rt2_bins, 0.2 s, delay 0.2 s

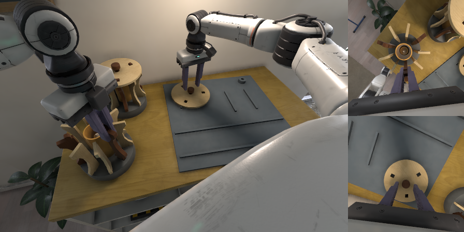R 573 -409 73, 0 0 -100, 14 99 0, 52. L 423 -19 185, -1 0 -100, 54 -84 0, 12. Base. Head -32 50. Camera 135 -41 533, 54 -34 -77, -53 -85 0

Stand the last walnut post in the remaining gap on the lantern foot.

0 128 128 120 129 130 130 151 128 128 121 128 128 128 255 128 128 128 128 128
